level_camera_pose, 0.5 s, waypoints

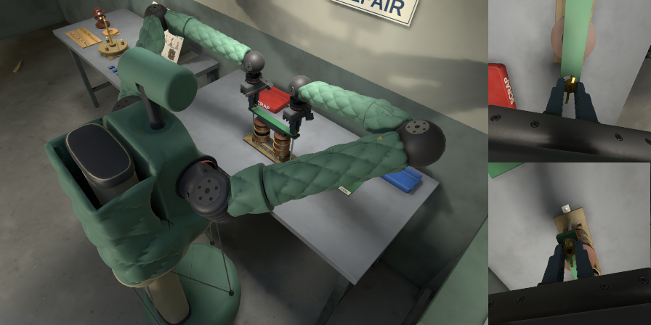R 201 885 996, 0 100 0, -80 0 -60, 17. L 34 884 1175, 0 100 0, -81 0 -59, 17. Base. Camera 1092, -1 74 68, 100 1 0
R550721499500600500420500440017 L508721544500600500419500441017 B500500500

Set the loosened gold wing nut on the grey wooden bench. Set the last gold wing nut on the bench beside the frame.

R550720499500600500475500403000 L508720544500600500474500403000
